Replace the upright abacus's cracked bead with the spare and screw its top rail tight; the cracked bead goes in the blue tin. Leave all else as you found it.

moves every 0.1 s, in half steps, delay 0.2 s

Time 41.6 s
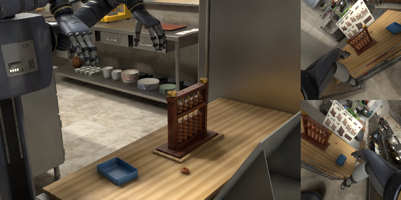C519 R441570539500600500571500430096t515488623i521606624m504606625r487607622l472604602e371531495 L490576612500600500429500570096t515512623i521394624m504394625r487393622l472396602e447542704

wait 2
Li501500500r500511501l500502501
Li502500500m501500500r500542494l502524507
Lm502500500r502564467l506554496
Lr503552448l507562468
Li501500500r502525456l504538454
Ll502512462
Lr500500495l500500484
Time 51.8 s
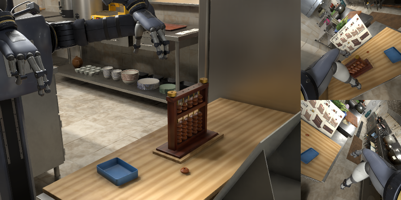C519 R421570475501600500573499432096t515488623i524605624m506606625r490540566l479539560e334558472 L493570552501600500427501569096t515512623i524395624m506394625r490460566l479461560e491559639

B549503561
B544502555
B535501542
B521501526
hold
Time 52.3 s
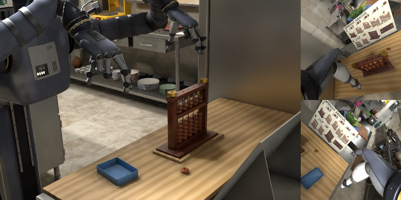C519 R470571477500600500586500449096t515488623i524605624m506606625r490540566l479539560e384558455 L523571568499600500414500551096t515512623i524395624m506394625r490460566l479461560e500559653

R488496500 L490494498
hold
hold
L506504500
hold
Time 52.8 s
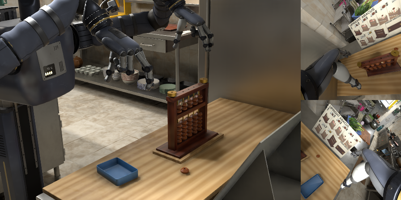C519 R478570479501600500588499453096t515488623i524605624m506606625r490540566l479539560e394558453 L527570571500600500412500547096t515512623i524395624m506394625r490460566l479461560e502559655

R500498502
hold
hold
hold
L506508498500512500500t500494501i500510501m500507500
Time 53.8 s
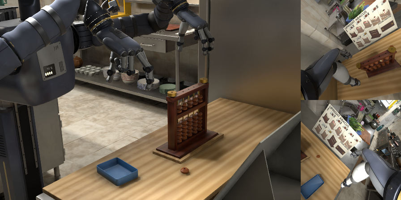C519 R479570479500600500588500453096t515490624i524601625m506604625r490540566l479539560e396558453 L529573571500600500419500558084t515504624i524407626m506403625r490460566l479461560e501562657

R551526590500540500500t500513500i500489500m500488500e590458551 L514522498500570500500t500487500i500511500m500512500
R551528592500546500500t500513500i500489500m500488500e588438565 L512520498500570500500t500490500i500505500m500510500
R549528590500550500500t500511500i500495500m500489500e587430579 L510518496500570500500t500497500i500503500m500505500
R549526590500550500500t500503500i500495500m500495500e585430595 L510518496500570500500t500498500i500501500m500503500
R551524592500548500500t500502500m500496500e580434609 L512520496500570500500t500496499i500504499m500503499r500500499
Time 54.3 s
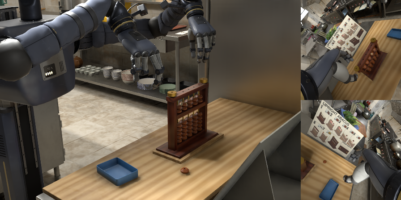C519 R490577501500600500570500428054t515512624i524579626m506582625r490540566l479539560e416549465 L533579570499600500475499597045t515484624i524425625m506422625r490460566l479461560e502568658

R551522590500548500500t500504499i500496499m500497499e578458615 L512522496498568500500t501480496i499510498m500510497r500500497l500499498
R549520586500542500500t501523495i499488498m500488497r500501498l500501498e574488612 L512522496498566500500t500495500i500502500m500503500r500500499l501500500
R543524581500534500500t500505499i500497499m500497499r500501500l501500500e564510602 L512522496500564498500t500504501i500496501m500498501r500500501l500500501
R530528557500522500500t500496501i500503501m500502501 L510520494502550498500
R517526533500510498500r500500501l500500501 L506516494500532500500
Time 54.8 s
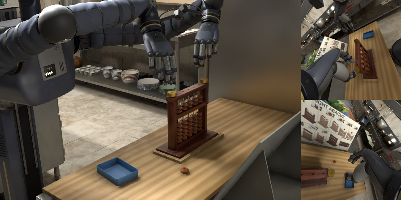C519 R504583526500600500532500405034t515523623i523571625m506572624r490540566l478539559e437537494 L536585569499600499538501593024t516470622i523432624m506431624r490460565l479461558e505570645

R506516514500504498500 L502510496500514500500
hold
L500500502502500498500
hold
L500498500500500500500
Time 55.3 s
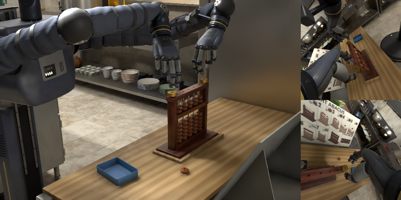C519 R508588535500600500521500402040t515520624i523574626m506574625r490541566l478539560e444540505 L538588568499600500561501579040t515480624i523426625m506426625r490460566l478461560e506570637

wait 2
L498500500
hold
R500502500 L500504500
R502520498 L500520498
R502538496t500505500i500495500m500496500 L498538498t500495500i500504500m500504500
R502542498t500512500i500487500m500488500 L498542498t500487500i500512500m500512500
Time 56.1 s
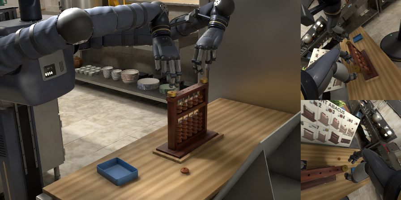C519 R508588535500600500521500402040t515519624i523574626m506574625r490541566l478539560e444540505 L537588568500600500561500579040t515481624i523426625m506426625r490460566l478461560e506570637

R500534500500498500500t500512500i500487500m500488500 L500536500i500512500
R498520500500494500500t500511500i500493499m500490500 L500520500500494500500t500494500i500506500m500505500
R498506500500490500500t500502499i500497499m500498499 L498506500500488500500t500495498i500501499m500502498r500500499l501500499
R498502500500486500500t500511496i499494497m500496497r500500498l501500498 L498502500500486500500t501486496i499504498m500505497r500500497l501500497
R500504500500484500500t501519493i498490497m500492496r500500497 L500502500500484500500t502479493i499508497m500509496
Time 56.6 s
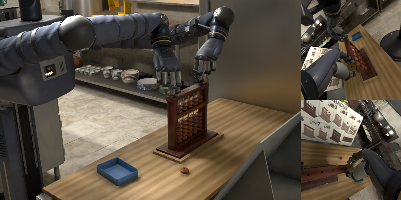C519 R509597534500600500522500403022t515527625i524564626m506565626r490541566l478539560e445545504 L537597568499600500561500579022t515472625i524435626m506435626r490460566l478461560e506575639

R500502500502476500500t501521493i498489497m500491496l501500497e489490482 L500500500500478500500r500500497l501500497e497500526
R498500500500466500500r500500497 L498500500500468500500t503480493i499509497m500511496r500500497l501499497
R498500500500456500500i499489497m500491497r500500497l501500498 L498500498500456500500
R498500500500446500500t500518495l500500498 L498500498500446500500r500500497l500500498
R498500498500436500500t500520493r500500497l500500498 L500500500500436498500r500500497l500500498
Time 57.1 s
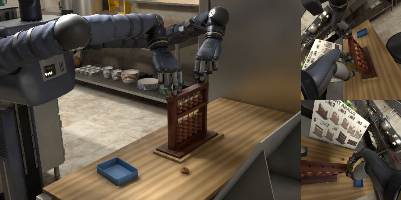C519 R508597535500600500542500409020t516529624i524563626m506564625r490540563l479539557e442543499 L537597568500600500543500591020t514470624i524436625m506434625r490460562l479461556e505576645

R498500498502428500500l500500498 L498500500500428498500
R500502498502416502500r500501497l500501498e458510435 L498500500500416500500t504480494r500499497l500499498
R500502498500406502500m499490496r500501497l500501498 L500500500500406500500
R498500498500402500500 L498500500500402500500
R498502496502400500500 L498500500500400500500r500499499l500499499e502484498
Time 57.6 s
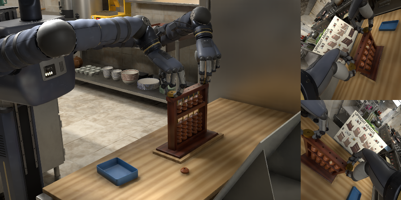C519 R508597535499600500588500452020t516529624i524563626m506564625r490540559l479540554e434544484 L537597568500600501481500598019t514470624i524436625m506435625r490460559l479460553e501577657

R500502496502404500500t501520494r500501499l500501499 L500500500500402500500
R500500496502410500500 L500500498500408500500
R500502496502412500500 L500500498502410500500r499499499e516488447
R502502496502412500500t500519494i497488496r499501499 L500500500502412500500
R502500496502412500500e529560521 L500500498502410500500e513482425
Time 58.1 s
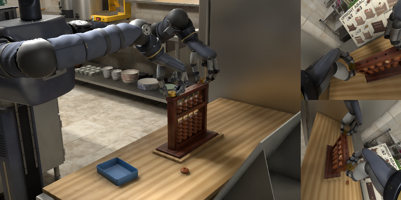C519 R508597535500600499592501539020t516529624i525563626m505564625r490542557l478541552e426554472 L537597567500600499411500546019t515470624i524436625m506435625r490459557l478459551e502574656

R502502496500406502500 L500502498502404502500
R502502496500398502500e529522529 L500502498502398502500e505430420
R502502498500394502500 L500502498502396502500e497392424
R504502498500398502500t500515495i499491497m500493497 L500500500502400500500t503485495i498507498m500508497r500499500e487394424
R502502500502430502500t500505499i500497499m500498499 L502500500502432500500t500495498i499503499m500503499e486430446
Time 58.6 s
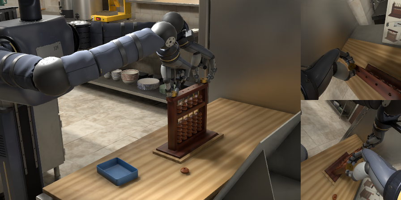C519 R508597534501600500530500595020t516529624i524563626m505564625r490542556l478542551e434565478 L537597567499600499408499461019t515470624i524436625m506435625r490458556l478458551e506565636

R502502502500468502500t500499500i500501500m500501500 L502500500502466500500t499501500i500499500m500499500r500501500
R500500500498488502500t500498500i499502500m500502500 L500500500500488500500t499502500i500498500m500497500r500501500e496488490
Rt499497500i499503500m500503500 Lt500502500i500496500m500496500
R500500500500500500500t499496500i500504500m500504500 Lt500503500i500496500m500496500
R500500500t499494500i500507500m500506500r500500503l500499501 Lt500506500i500495500r500501504l500501501
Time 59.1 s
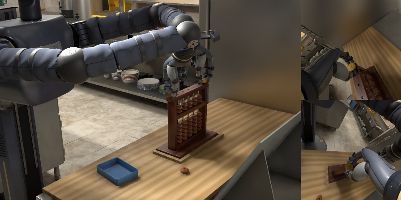C519 R508597534500600500477500597024t516527624i524565626m505565625r490542556l478542551e444564493 L537597567500600500440500420023t515472624i524434625m506433625r490459556l478458551e504549625

Rt499496500i500505500m501504500r500499504l501498505 L500498500t500506500m500498500l501502505
Rt500498500r500498507l500499504 Lt500504500r500501507l500501504
R500500500498522500500r500500504l500499503 L500498500500522500500r500500505l500501503e497480516
R500500500498566500500r500501503l500500502 L500500500500568500500r500500504l500500502e490452552
R496500500500598500500r500500502 L498498500500600500500
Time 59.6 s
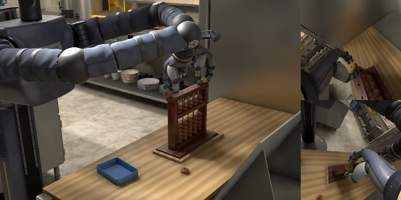C519 R509597534500600500477500597036t515521624i523572626m506571625r490541560l478540555e444564493 L537597567500600500440500420035t515478624i524429625m506429625r490460561l478460555e504549625

R494498500502606498500r500500502l501500502 L494498502500606502500r500500502l501500502
R498498502502602498500e440470436 L498500502500602500500
R502498504502596498500r500500501l501500502 L502500504498596500500l500500502
R502500502500590500500r500499501 L502500502498592500500
R500502498500588500500 L500500500498590500500i499502500l500500501
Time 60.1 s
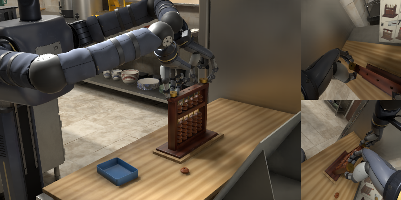C519 R508597534500600499547501588036t515521624i524572626m506571625r490541564l478540557e430562475 L537597567499600501402500480035t515479624i524428625m506429625r490460565l478460557e502545645

R502502496500590500500i499502500m500501501r500499501l500499501 L498500500498590500500i499504500e486524561
R504504494500590500500e513486516 L498502500500590502500i499506500
R506504490500590500500i498505500e529510525 L496502496500590502500i499509499
R506504488500590500500e535500535 L498504492498590502500i499511499
R502500498498588500500i500501500e540480549 L502500498498588500500i500502500
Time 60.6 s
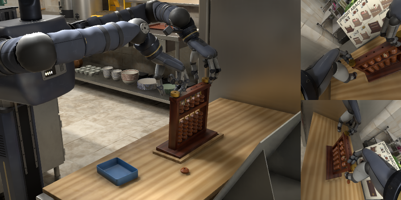C519 R508597536500600500598500518034t515521624i524568625m506572625r490540566l478539560e427551473 L537597569500600501425500566039t515479624i524422626m506428625r490460566l478460559e498551662

R498498504498588500500i501499500 L502498504498588500500i500498500e515548479
R500498506498588502500i501501500m500498499 L502498504498588500500i501499500e523568459
R502500500498596502500t500509500i500492500m500490499 L502502500500596500500t500492500i500509500m500509500
R500502498500606502500t500511500i500489500m500488500e551486592 L502504496500608500500t500489500i500511500m500511500
R498500500498588502500t500511500i500489500m500490500e537480581 L500500496500588500500t500489500i500507500m500505500
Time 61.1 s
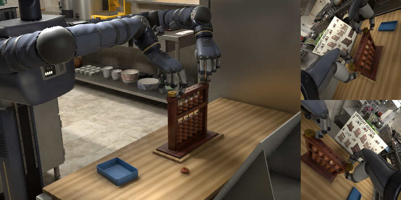C519 R508597535501600501580500440036t515521624i524572625m506572625r490540566l478539560e437548486 L537597568500600500499500600035t515479624i523429625m506428625r490460566l478460559e501562659

R496498502498550502500t500500499i500501500m500501500 L498500502500548500500t500501499i500500499m500499499
R496498504498490502500t502506498i499502499m499498497r500500499l501501499 L498500504500488500500t501495498i499501499m500500499r500500498l501500499
R498500502500430502500t503511497i499499499m499494496r500500497l501500497e470492447 L500500502502430500500t501490497i499504498m500504498r500500497l501500497
R496498500500402500500t502512497i499496499m500492497 L498498500502400500500t501491498
R496498500500402500500t501512497i500494499m500491497r500500497l501500497 L498498500500398498500t501491498i499505499m499506498r500500497
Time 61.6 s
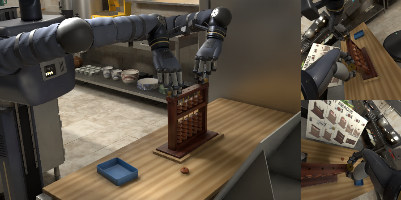C519 R509597534500600500533500406024t514527624i524565625m507567627r490540566l478539560e443545499 L537597567500600500554500584024t515473624i524435625m506433625r490460566l478460559e505566646

R498498500500404500500t499511497i499493498r500500497l501501497 L498498500498402498500r500500497l500500498e480478557
R500498498502406500500t498511497 L500498500498404498500t502490497i499507498m500509497l500500498
R498498500502408500500r500500497l500500498 L498498500500406500500i499508498r500500497l500499498
R498500498500410500500r500501497l500500498 L498498500500408500500r500499497l501499498
R500498498500410500500 L500498500500408498500l500499498e507492480
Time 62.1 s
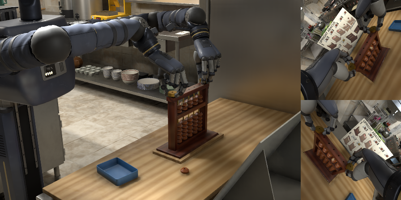C519 R508597534500600499593500464020t517530624i523565625m506565625r490540561l479540555e432548480 L537597568499600501471499596021t515470623i524435625m506434625r490460561l479460555e499562663

R500498498502410500500 L500498500500408498500t501489497m499507498r500499498l500499498
R500498498502410500500t498512497r500501498l500501498 L500498498500408500500
R500500498502410500500 L500498498500408500500t501488497r500499498l500499498
R500500498502410502500e525534519 L500498500500408500500e513474425
R500498498500408502500t497511497i500495499r500501499l500501499 L500498500500408500500
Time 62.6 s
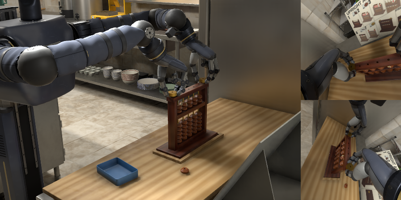C519 R508597534500600499585500553020t517530624i523565625m506565625r490541558l479540553e427559472 L537597567499600500405499532020t515471624i524437625m506435625r490459558l478459552e502558655

R502500498500406500500 L498500498502406500500m500506498r499499499e505468414
R502500500502398502500 L498502498502398500500e495444402
R500500500502402502500t498507498i499496499m500495498 L498500498502402500500t501492498i499504499m500504499r500499500e483428409
R500500502502434500500t500502500i499499500m500499500 L500498498502436500500t500499500i500501500m500501500r501500500e484450441
R500498502500484500500t500499500i500501500m500501500 L500498498500486500500t500502500i500499500m500499500
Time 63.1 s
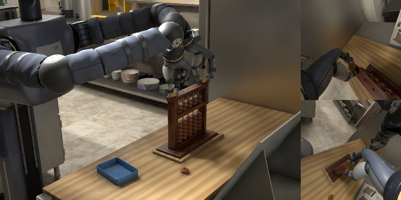C519 R508597534500600499513501599020t516530624i524565625m506565625r490542556l478541551e437565483 L537597567500600500416500446020t514471624i524437625m506435625r490458556l478458551e504549634

R500498500498546502500t500498500i500503500m500503500 L498500500500548502500t501503500i500498500m500498499r500501500e497486540
R500500500500590502500t499497500i500504500m500504500 L498500500500592502500t501504500i500497500m500497499
R496500500502604500500t499495500i500505500m500505500r500499501l500499501e433490418 L498498500498604500500t501505500i500494500m500496500r500501501l500501501
R496498502502602500500i500505500m500504500r500499504l500499503e442462438 L498500502498602500500i500494500r500501502l500502504
R498500502500596500500i500503500l500499503 L498500502500598500500m500497500r500501506l501503504e489514592
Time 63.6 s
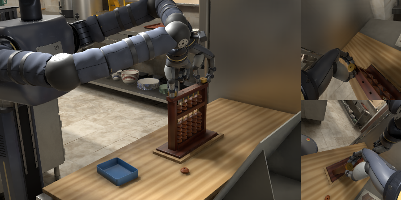C519 R509597534500600499519501598026t517527624i524568625m506568625r490542556l478542551e436565482 L537597567500600501412500452026t515474624i524435625m506432625r490458556l478458551e502542634

R500500504500590498500t499498500r500499507l501499506 L500498502500592500500l501501505
R498500502502586498500l500500504 L500498502498588500500
R498500500502586500500r500499504l500500503 L500500500498588502500t500500501r500500502l500500502
R500500500500588500500r500500502l500500502e513476518 L502500500498588502500r500500502l500500502e490526548
R502498502500586500500r500500502e527494527 L502502502498588500500
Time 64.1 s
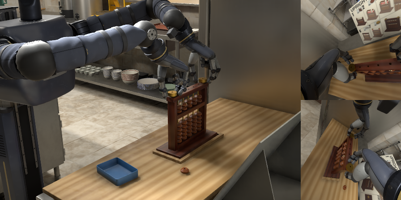C519 R508597534500600499588500548035t515522624i524572625m506572625r490540563l478540557e425553472 L537597567500600501408500538034t515478624i524429625m506428625r490460562l479460556e499547657

R502500502500586500500l501499502 L502500502498586500500r500500502l500500502
R500500502500586500500 L502500500498586502500r500500502
R500500502500588500500e542472561 L504498500498588502500e517554479
R500500500500592502500t500501500 L502500500498592500500t500498500i500501500l500500501e525572457
R502500500500600502500t500510500i500491500m500491500 L502502502498600500500t500490500i500509500m500508500e526564437
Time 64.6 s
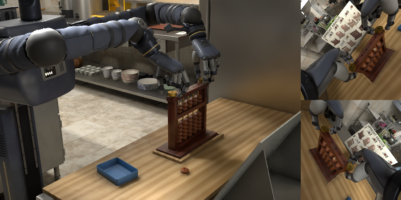C519 R508597534500600500595500470035t515522624i524572625m506572625r490540566l479539559e431548480 L537597568500600501465499594034t515478625i524429625m506428625r491460565l478461559e498554663

R502500502498608502500t500512500i500489500m500488500 L502502500500608500500t500488500i500512500m500511500
R498500502498586502500i500489500 L500502498500588500500t500494500i500508500m500511500
R496502502500548502500t501503499i500501500m500501499r500500499 L498500496500548500500t500500499i499500499m500505500
R496502500500490502500t502509497i499501499m500498497r500500497l500500498 L500500498502490500500t500493498i499504499m500500499
R498502500500432502500t502514495i498498498m500495496 L500500500502430500500t500486496i499506498m500501498r500500498l501500498
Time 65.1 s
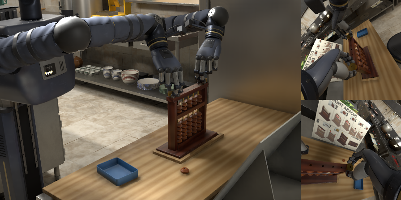C519 R509597534501600500538499408022t514528625i524563626m506565626r490540566l479539559e443545499 L537597568500600500550501587021t515472626i525435626m506436625r490460566l478461560e505566646

R498500500500402502500t501508498i499498499m500497499r500500497l501500497e455498423 L498500502502400498500t500484496i499507499r500500497e481490589
R498500498500400500500t500508498i500496499m500496499r500500497l501501497 L498500500500398498500t502486497i498508498m500504499l501500497
R498500498502404500500i500496499e451512428 L498500498498404500500t504485496i498509498m500506498r500500497
R500500498502408500500r500500497l500500498 L500500498498408500500t505484496m500507498r500500497l500500498
R500500498502408500500t500509497i499495499m500495498r499500497l500500498 L500500498500408500500t505483495l500500498
